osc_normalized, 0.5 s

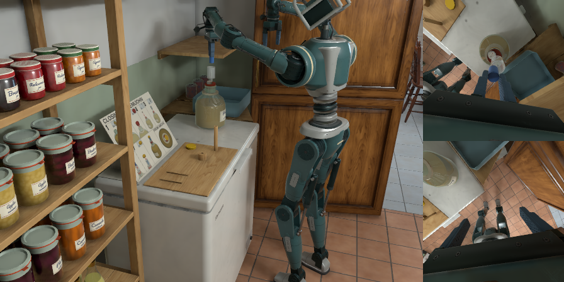R 399 -121 444, 0 0 -100, 0 -100 0, 110. L 581 166 403, -1 0 -100, 84 -53 -1, 24. Base. Camera -842 1729 817, 62 -68 -40, -74 -67 0

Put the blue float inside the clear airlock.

[0.000, 0.000, 0.000, 0.000, 0.000, 0.000, -1.00, 0.050, -0.039, -0.077, 0.000, 0.000, 0.000, 0.67, 0.000, 0.000, 0.000]
